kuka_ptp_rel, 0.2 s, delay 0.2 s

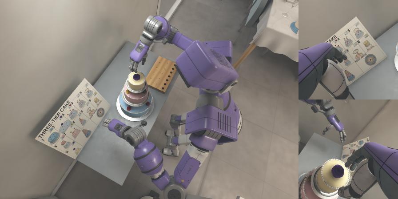R joints 94 39 -35 119 88 -97 9, 431 -88 1145, 0 0 -100, 48 88 0, 50, tips 15 14 125, 24 79 125, 6 80 126, -10 42 60. L joints 43 58 -17 129 49 -68 24, 479 220 973, 17 -6 -98, -92 35 -18, 96, tips 15 18 120, 21 -110 122, 4 -111 123, -13 -112 119. Torso joints 442. Base. Camera 325 461 1901, 1 -44 -90, -98 -20 8

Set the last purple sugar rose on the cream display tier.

R: PTP_REL {A1 -3.98, A2 8.13, A3 5.31, A4 0.54, A5 2.53, A6 0.68, A7 -1.58}
R: GRIP(51.6)
R: SET_ring({ring_x 0.0, ring_y -0.3, ring_z 0.9})
L: PTP_REL {A1 0.00, A2 -0.01, A3 0.00, A4 0.07, A5 -0.04, A6 -0.05, A7 0.05}
